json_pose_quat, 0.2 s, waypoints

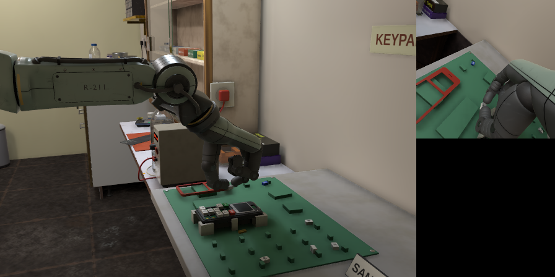R 499 142 41, 2 3 -100, 91 41 3, 0, tips 22 41 129, 25 68 131, 8 54 78, -13 51 69. Base. Camera 397 -592 342, 7 96 -26, 100 -8 -1
{"arm": {"position": [0.499, 0.142, 0.041], "rotation": [0.003, 0.544, 0.839, 0.018], "gripper": 0.000, "thumb": [0.022, 0.041, 0.129], "index": [0.025, 0.068, 0.131], "middle": [0.008, 0.054, 0.078], "ring": [-0.013, 0.051, 0.069]}, "base": [0.000, 0.000, 0.000]}

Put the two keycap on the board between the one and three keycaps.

{"arm": {"position": [0.494, 0.126, 0.041], "rotation": [-0.001, 0.407, 0.913, 0.018], "gripper": 0.001, "thumb": [0.022, 0.045, 0.128], "index": [0.025, 0.065, 0.129], "middle": [0.008, 0.053, 0.079]}, "base": [0.000, 0.000, 0.001]}
